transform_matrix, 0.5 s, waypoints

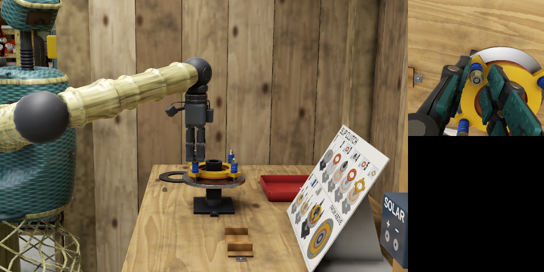R 661 -238 178, 0 0 -100, -7 100 0, 25. Base. Camera 881 -1688 512, -13 97 -19, 99 14 1
matrix: -0.998 -0.069 -0.003 0.661 -0.069 0.998 0.002 -0.238 0.003 0.003 -1.000 0.178; gripper: 0.025
base: 0.000 0.000 0.000

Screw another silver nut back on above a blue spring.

matrix: -0.998 -0.069 0.005 0.661 -0.069 0.998 -0.002 -0.237 -0.004 -0.002 -1.000 0.178; gripper: 0.001
